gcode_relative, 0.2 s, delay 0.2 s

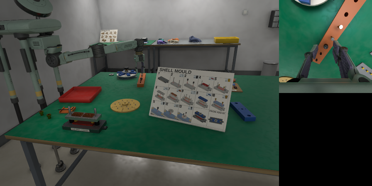R 831 299 107, 0 0 -100, 78 63 0, 45. Base. Camera 1213 -1253 552, -23 90 -38, 97 23 -5

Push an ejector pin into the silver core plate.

M100 (base) -0.2 13.9 0.0
